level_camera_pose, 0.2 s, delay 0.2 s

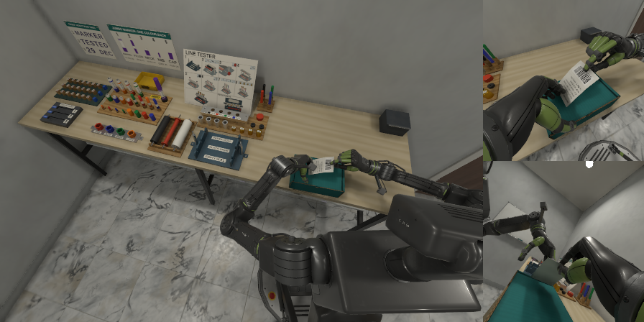R 377 818 443, -88 44 18, -42 -90 14, 0, tips 16 44 122, 16 55 124, 7 45 62, -10 43 56, -22 42 51. L 276 852 419, 48 85 -21, -37 -2 -93, 68, tips 16 -7 125, 21 -88 126, 4 -91 126, -13 -89 122, -28 -90 109. Base. Camera 1783, -2 87 49, 100 2 0
R594705361412544518458410514000t500500500i500500500m500500500r500500500l500500500 L569713355548585479463498407068t500500500i500500500m500500500r500500500l500500500 B500500500

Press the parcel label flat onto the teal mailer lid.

R595711361413546517456412517000t500504499i501494498m500500501 L570714355548585480464498407068t499501500i499500500m500503500r500501500l500499500
